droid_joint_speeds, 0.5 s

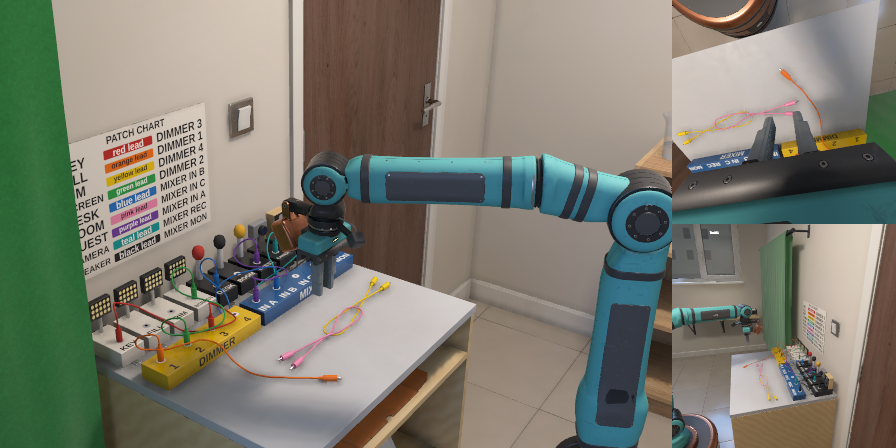R joints -47 -5 98 -1 85 25, 438 406 203, 3 1 -100, -39 92 0, 26. Camera -710 1126 949, 76 -50 -41, -54 -84 2

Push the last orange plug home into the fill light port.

[0.01, 0.11, 0.03, 0.10, 0.19, -0.36, 0.77]
